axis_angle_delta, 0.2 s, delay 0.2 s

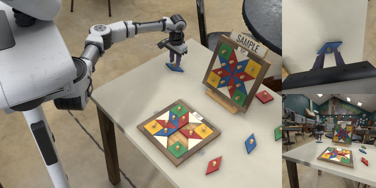R 808 286 843, 0 0 -100, -26 97 0, 30. Base. Camera 133 -809 1921, 28 64 -71, 91 -42 -2

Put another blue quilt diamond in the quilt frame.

position: 0.0 0.0 -1.4
base: 0.0 0.0 0.0
